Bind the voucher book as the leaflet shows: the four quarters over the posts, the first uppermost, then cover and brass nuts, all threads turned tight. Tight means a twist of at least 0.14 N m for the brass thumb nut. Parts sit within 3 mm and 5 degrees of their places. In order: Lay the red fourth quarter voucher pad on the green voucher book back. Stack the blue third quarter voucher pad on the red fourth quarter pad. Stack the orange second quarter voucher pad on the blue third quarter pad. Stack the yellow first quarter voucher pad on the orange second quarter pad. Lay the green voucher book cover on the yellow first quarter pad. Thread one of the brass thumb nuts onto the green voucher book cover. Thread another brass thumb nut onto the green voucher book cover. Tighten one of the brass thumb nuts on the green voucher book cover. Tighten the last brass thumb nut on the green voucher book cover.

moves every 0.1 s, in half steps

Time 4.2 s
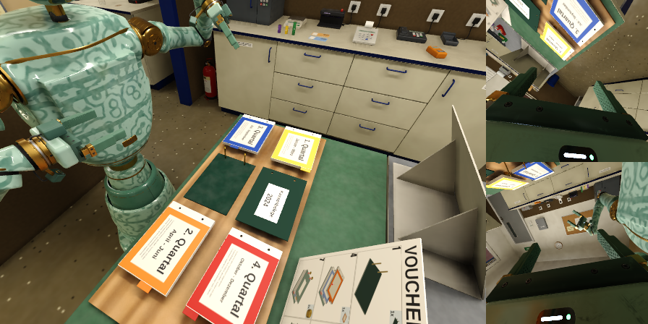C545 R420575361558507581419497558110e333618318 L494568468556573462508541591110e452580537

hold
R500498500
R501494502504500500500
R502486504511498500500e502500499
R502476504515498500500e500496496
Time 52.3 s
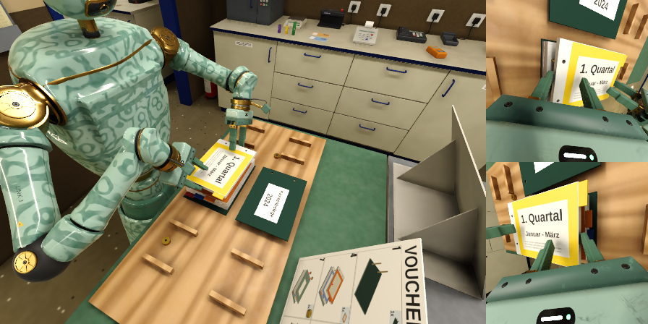C545 R471625359548584527474542413052e402610296 L494625392490585448452450428052e490610485

hold
hold
R501498511 L489498492
R502500513504494498500 L489498492495498503500
R502502513505492496500 L488500494
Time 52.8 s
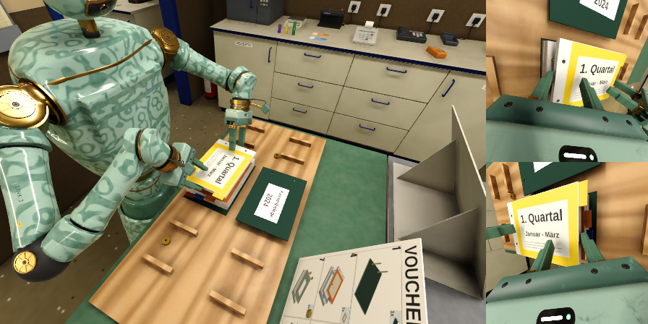C545 R471625359547584527475542413053e401610296 L493625392491585448453450427052e490610485

R502502513 L487502495495496503500
R502506513505494497500 L487506495
R502508513e493520512 L488508494
R502508513 L491508491
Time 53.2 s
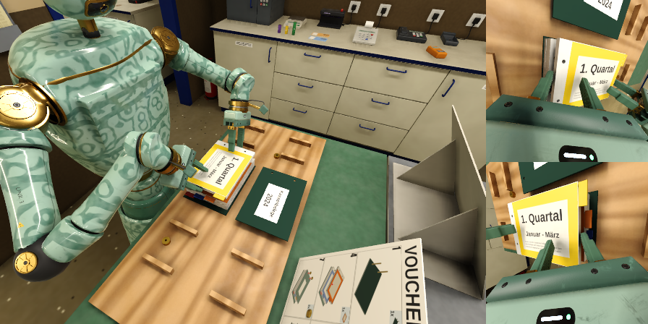C545 R471627359547584528477543413052e400612296 L493627393492585447454450427052e489611487

R502506513 L491506491
R502502513
hold
hold
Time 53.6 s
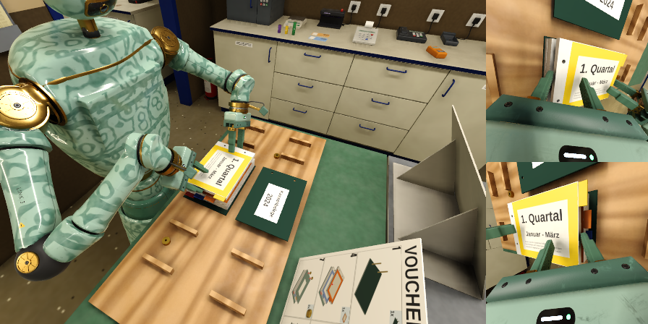C545 R471628359547584528477543413052e399613297 L493628393492585447454450427052e488612487

R502508513 L491508491
R502518513 L491518491
R501520511 L491520491e484524494
R501514511 L491514491e486522493
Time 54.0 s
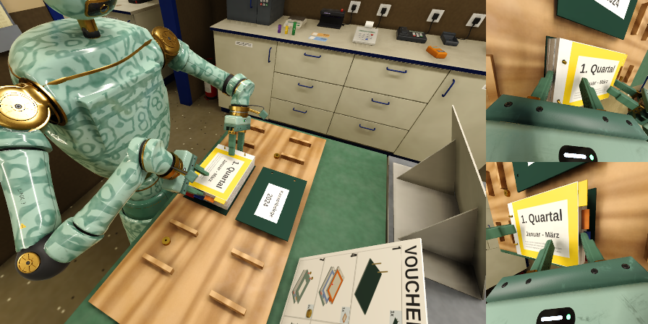C545 R471632359547584528477543413052e398615298 L493632392492585447454450427052e486614487

R502506513 L491506491
hold
hold
R500498509 L492500493
R498498505 L494500496
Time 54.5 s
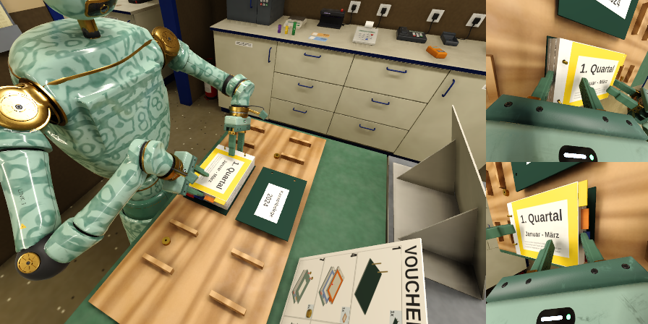C545 R471633359547583529477543413051e397616298 L493632393492585447454450427051e486615487

R496494502 L496496500
R496490497 L499488503
R500474496 L504474503
R506462490 L511462499
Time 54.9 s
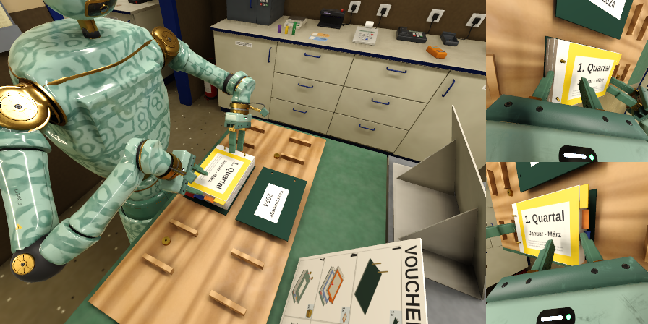C545 R471629358548583530478545413050e397614297 L493628393491584446454448428050e487614488

R526462479502498504500 L526462490501498502500
R546468467504500509500 L542466480504498505500
R564482457506500513500 L558482473507500506500
R575494449505500515500e547480511 L571494467504498505500e521486446
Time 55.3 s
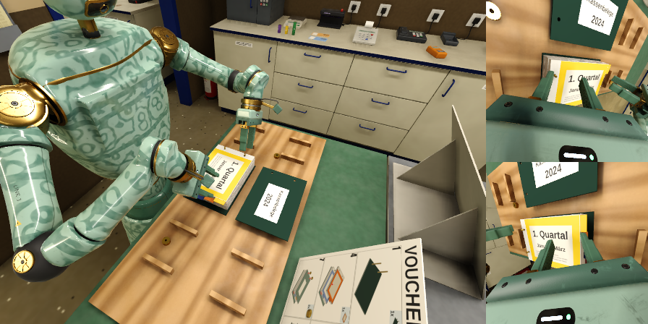C545 R482624350541585533475546415050e404608295 L504623388489585449456450425050e493607482

R581498446505500515500e552482517 L574502465504498505500e517490441
R581500446507500514500e556478520 L576502464507498506500e517482439
R583500445507500514500e561472522 L578502463507498506500e518476434
R582500444505502515500e566466528 L576502464506498504500
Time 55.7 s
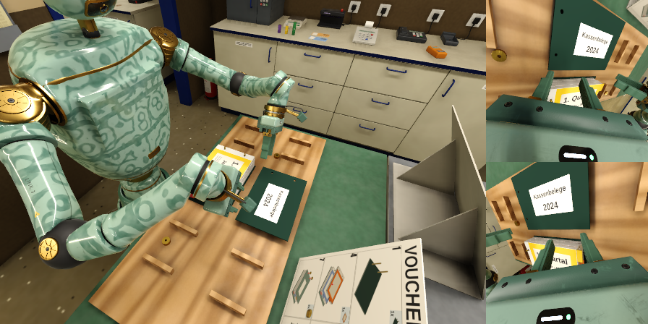C545 R500624338530587538470547417050e416603299 L520624380485587453460451423050e497604468

R579500447505502515500e569462534 L573502468504498505500
R571500453504502514500e564460538 L566502471504496503500
R552500464502502508500 L547502478503498501500
R533498476500500504500 L531500485502498499500
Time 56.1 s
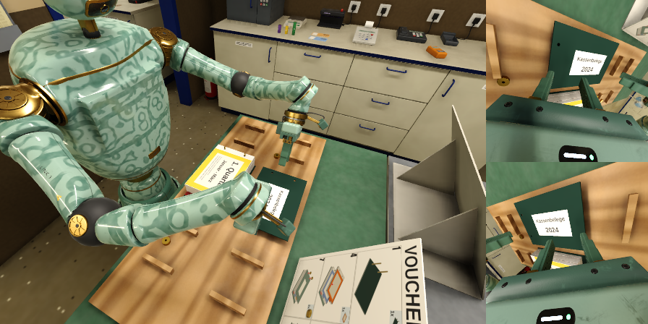C545 R513624329522588542465547419050e430594307 L532624374482588456462452421050e499597454

R515498489 L515498495502498499500
hold
hold
hold
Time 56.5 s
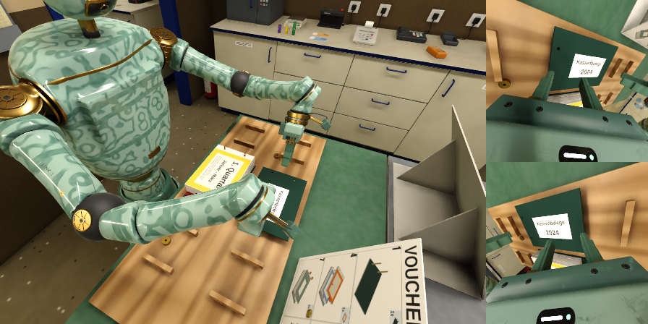C545 R514624329522588541465547419050e432593308 L534624373483588456462453420050e499596452

R500512500500502500500 L500510500
R500526500 L500524500500502500500
R501542502 L500542500
R502552504 L497554499500502500500
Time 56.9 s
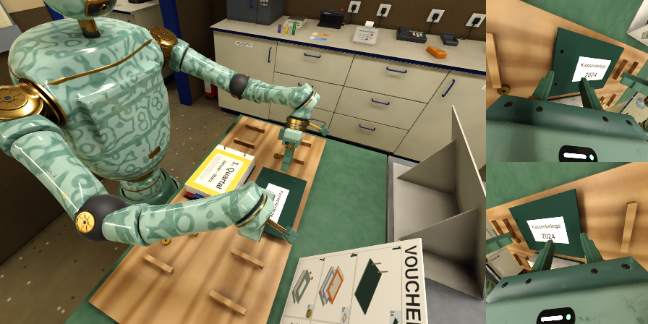C545 R515631329522588541465547419050e432595309 L534631373482588456461453421050e498598452

R503552507 L496552497499504498500
R504540509 L495540494
R503524512 L495522489
R504508514 L493510490
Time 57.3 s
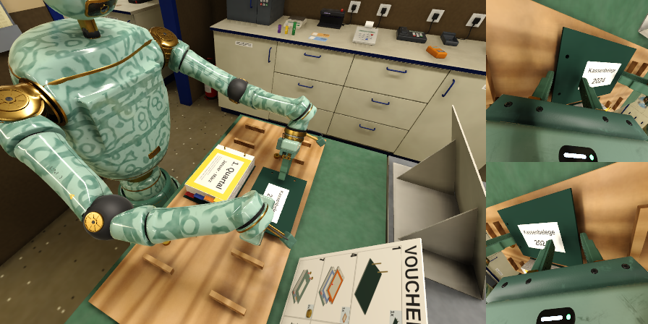C545 R516638331522588541465547419050e432599312 L533638371482588456460453422050e496602451

R502502510 L494502492
R502500508 L495500494
hold
hold
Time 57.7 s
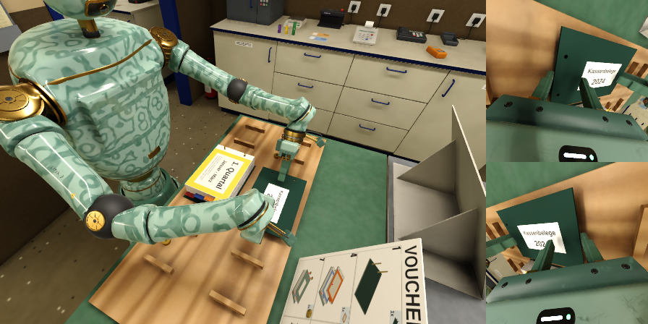C545 R516639331522589540464546419051e432599312 L533639371483588457460453421050e496602450

R501490506 L496490495
R501478506 L496478495
R499458507 L496458495
R495442509 L490442498
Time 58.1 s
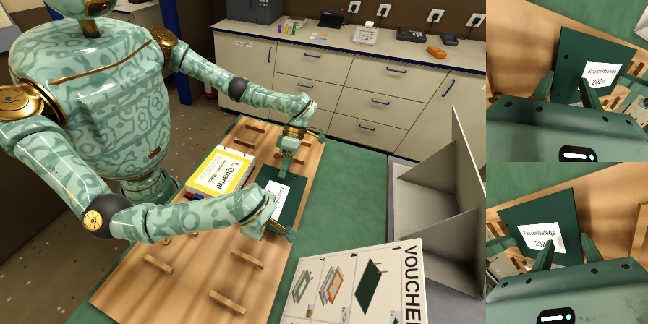C545 R516633331522589540464546419051e432597311 L533633371483589457460454421050e497600450

R479440517 L474438506
R460448528 L456448514
R437468541502500499500 L435468526499502503500
R417484550 L415486536
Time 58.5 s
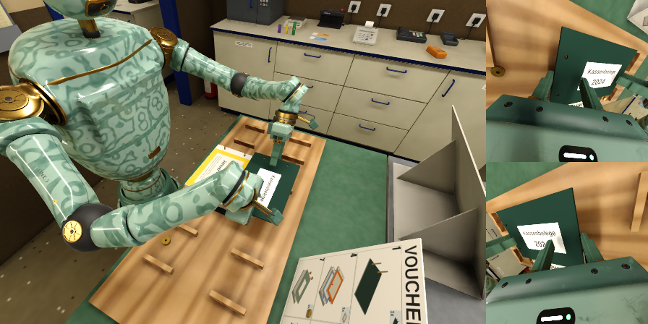C545 R506624337523589539464545419051e427597305 L523625376483589457460454421051e498599458

R407496555504500500500 L406496540499504503500
R405498556e441526468 L402498542e485528567
R409498556504500500500e447522476 L404498541e483524561
R411500555e452516478 L406500540497504504500e484518556
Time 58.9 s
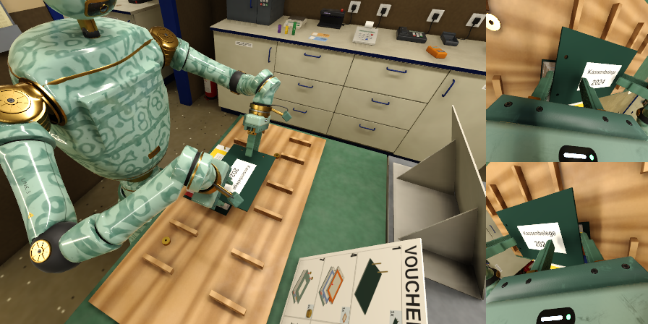C545 R486624347524589539463546419052e414602297 L504624386483589457459454421051e496604473

R420502551e458514482 L415504536e486514549
R436506542e468512489 L431506526e487512537
R457506531e480510494 L452504516499502503500e489508523
R473504522e488508499 L469504508
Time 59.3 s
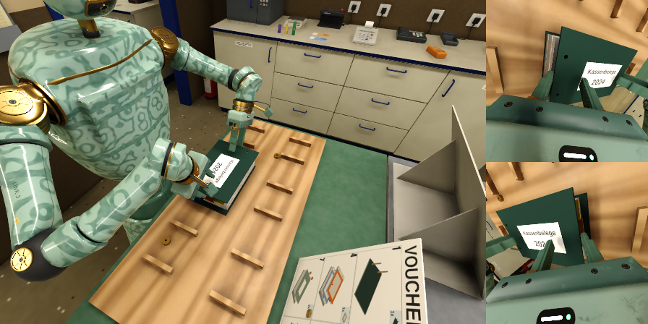C545 R475626353524589539462546419052e406604294 L492626393483589458458454421051e493606482

R487500515 L482502500
L489500496
R500498509
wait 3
R500500509
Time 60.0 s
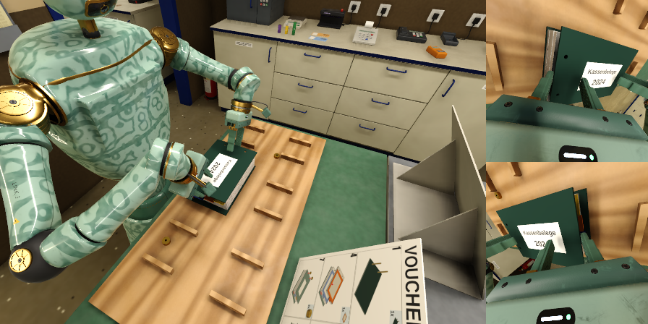C545 R474626354523589539462546419052e406604294 L491626393482589458458454421051e493607483

R499502512 L494500496
R499504512504498500500 L494504496497500504500
R501508511 L494510496
R501512511 L494512496
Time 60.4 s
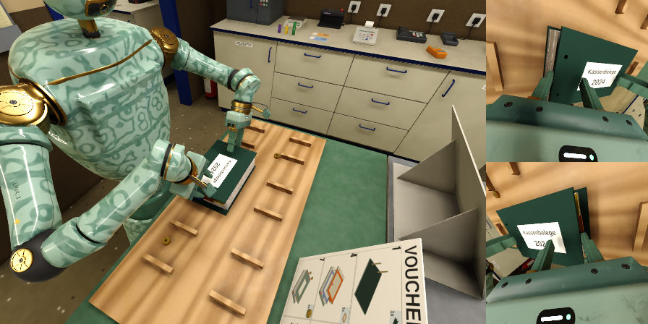C545 R474627354523589540462546419052e405605294 L491627394482589458459454421051e492607483

R500510509 L494510496
R500506509 L493506494
L495504494
R500500509 L495500494
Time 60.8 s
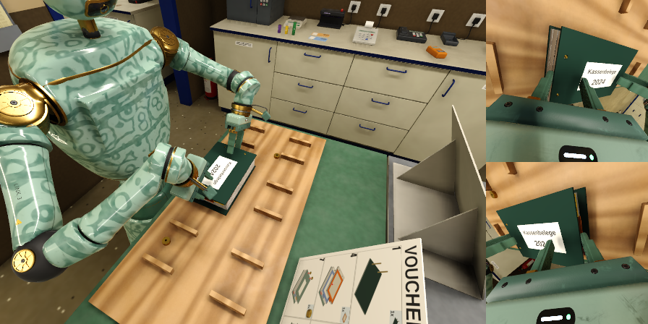C545 R473629354523589540463546419052e405606295 L491629394482589458459454421051e492609484

hold
hold
R502500508 L495500494
R502504508 L495504494
R502506508 L495506494
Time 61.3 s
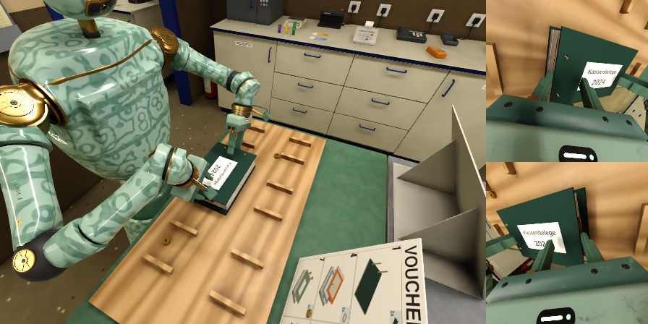C545 R474630354523589540462546419052e405606295 L491630394482589458459454421051e491609484

R500504509 L495504494
hold
hold
hold
R501500506 L496498497
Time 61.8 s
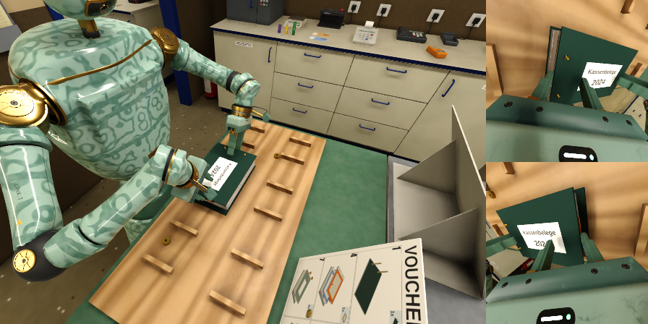C545 R474631354523589540463546419052e404607295 L491631394482589458459454421051e491609484

R499498503 L497498499
R497496499 L499496503
R496492495 L501490506
R495480494 L502480508
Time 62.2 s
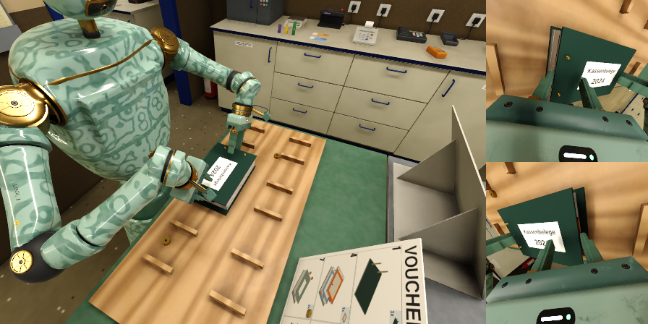C545 R473630353523588541463547420050e404607294 L491629395481588457459453422050e491609485

R496470495 L501470506
R498470496 L499468503
R497476499 L500474500
R498484501 L500484500
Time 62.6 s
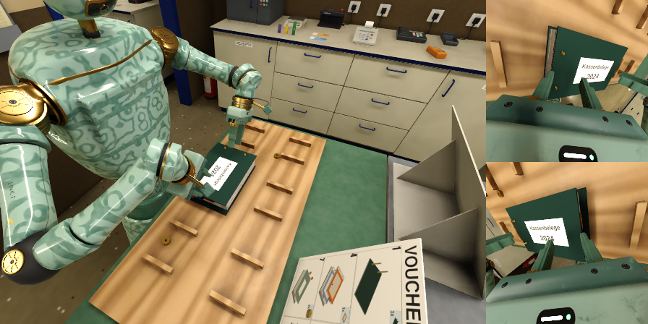C545 R473624353523588541463547420050e405603292 L492624395481588457459453422050e493605485

hold
hold
hold
R495500494495492498487 L515498504504498500487
R491500486490480494500e497500499 L537500507513492498500e510486489
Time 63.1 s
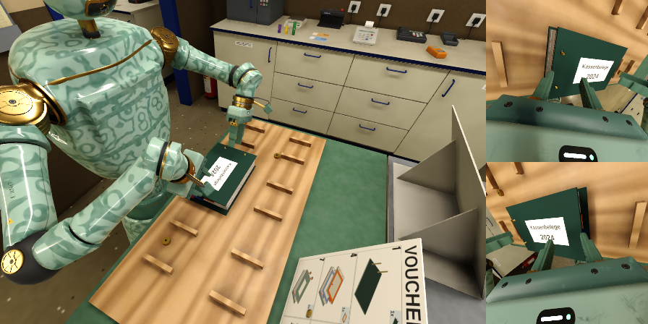C545 R472624352522589541465546418049e405602292 L493623395481589458459454421048e494604485

R484500475483462488500e492500497 L566500513522486496500e519470480
R476502467477444484500e488496493 L591502519529480495500e527456472
R470502461473434484500e484492490 L605510521534476493500e526454466
R469504457470428483500e481492489 L609524524538474491500e522462458
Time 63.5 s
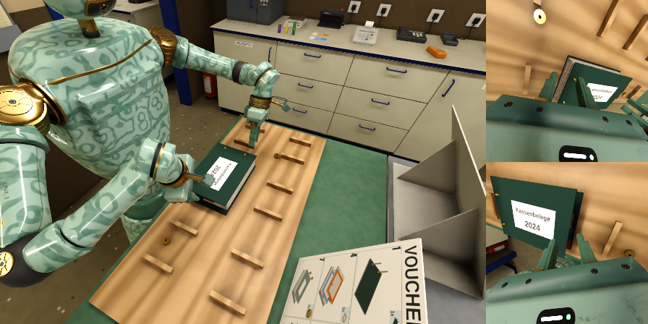C545 R468624346518592534503534406037e402601291 L511625399489596475470473409037e499596479

R469510457471426485500e481498492 L597540523535476490500
R469516457472424487500e479502492 L585550522532476489500
R470518459475424490500e480504494 L560544516524482489500
R470520459476424491500e480508496 L538530511515488490500
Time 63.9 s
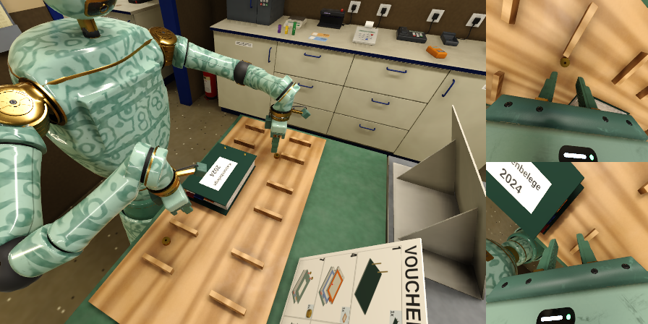C545 R461627337512597523557512419037e397602289 L529634402497600496484496401037e501593470

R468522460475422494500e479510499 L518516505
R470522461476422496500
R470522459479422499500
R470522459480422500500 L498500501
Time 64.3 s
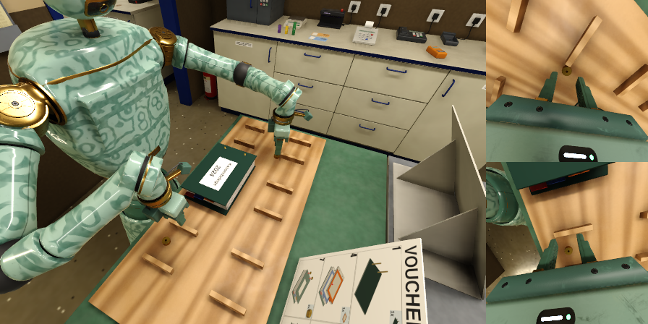C545 R454632328506599512593499464037e392604289 L532636403500600500487500401037e501594468

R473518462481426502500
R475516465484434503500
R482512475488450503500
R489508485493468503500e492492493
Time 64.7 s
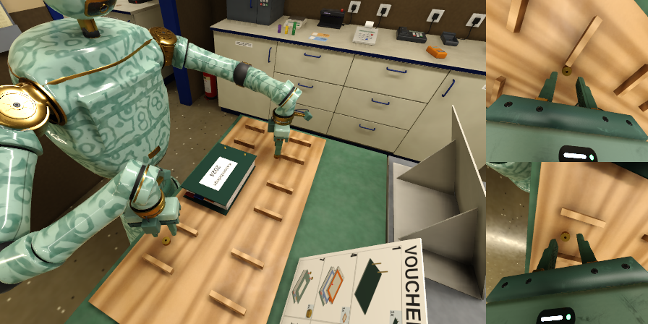C545 R449636320501600502599499511037e388605288 L532636403500600499487499401037e501594469

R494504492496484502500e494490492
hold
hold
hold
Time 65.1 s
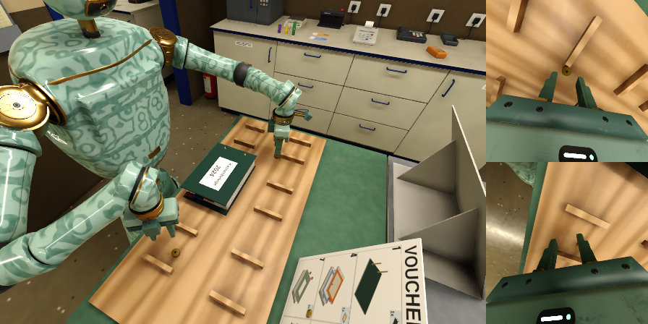C545 R449636319500600500598500518037e388603287 L532636403500600499487499401037e501594469

hold
hold
R509498491500504500500
R521498479500510500500
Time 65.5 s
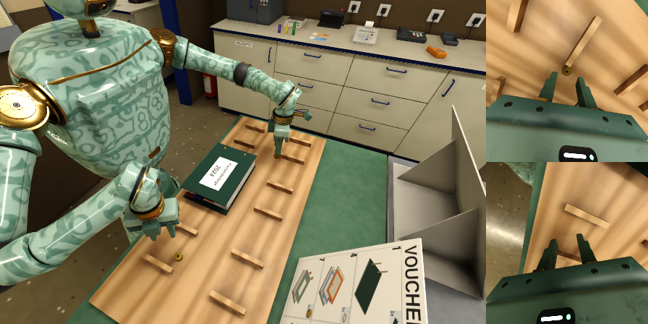C545 R449636319500600500599500517037e388603287 L532636403500600499487499401037e501594469

R537500465500516500500
R544500457500518500500
R538500460499516498500
R528498471499512498500
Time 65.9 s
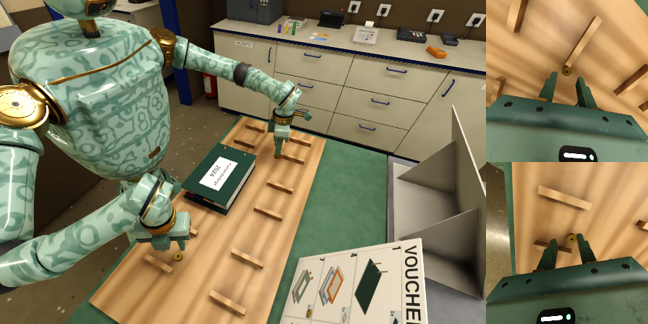C545 R458637310500600501600500506037e392603288 L532636403500600499487499401037e501594469

R515498484
hold
hold
hold
